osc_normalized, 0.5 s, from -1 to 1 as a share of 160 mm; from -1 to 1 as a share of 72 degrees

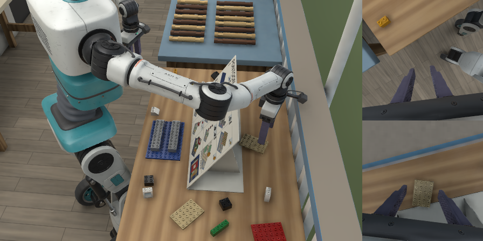R 516 -442 79, -2 2 -100, -86 -50 0, 81. L 310 190 83, 0 0 -100, -87 -50 0, 39. Base. Camera -216 -1065 1067, 36 60 -71, 85 -53 -1

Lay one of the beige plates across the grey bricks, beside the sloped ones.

[-0.027, 0.024, -0.187, 0.000, 0.000, 0.000, -0.27, 0.000, 0.000, 0.000, 0.000, 0.000, 0.000, 0.38, 0.000, 0.000, 0.000]
